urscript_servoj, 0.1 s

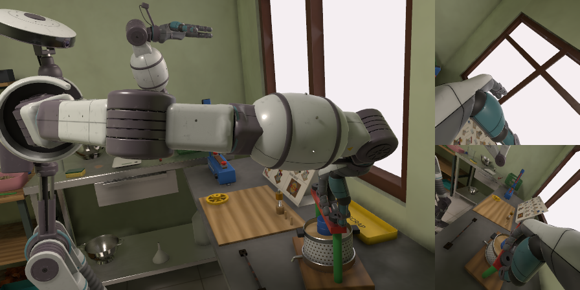R joints 110 71 -115 66 137 -75 -91, 640 -620 218, 1 0 -100, 27 96 0, 41, tips 22 27 153, 33 86 155, 8 90 154. L joints 74 16 -16 134 17 -110 112, 610 95 721, 71 -68 -17, -69 -72 3, 119, tips 21 14 152, 30 -130 154, 6 -130 154. Torso joints 556. Base. Camera 109 -1245 631, 35 90 -26, 92 -38 -11
servoj([1.9247, 1.2393, -2.0015, 1.1557, 2.3985, -1.3010, -1.5815]) # right
rq_move(168) # right
set_thumb([0.022, 0.027, 0.153]) # right
set_index([0.033, 0.086, 0.155]) # right
set_middle([0.008, 0.090, 0.154]) # right
servoj([1.2981, 0.2863, -0.2865, 2.3384, 0.3027, -1.9158, 1.9475]) # left
rq_move(0) # left
set_thumb([0.021, 0.014, 0.152]) # left
set_index([0.030, -0.130, 0.154]) # left
set_middle([0.006, -0.130, 0.154]) # left
set_torso([0.556])
set_base([0.000, 0.000, 0.0000])

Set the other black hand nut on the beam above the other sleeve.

rq_move(161) # right
set_thumb([0.022, 0.026, 0.153]) # right
set_index([0.033, 0.090, 0.155]) # right
set_middle([0.009, 0.090, 0.154]) # right
set_thumb([0.021, 0.013, 0.152]) # left
set_base([0.000, 0.000, 0.0001])
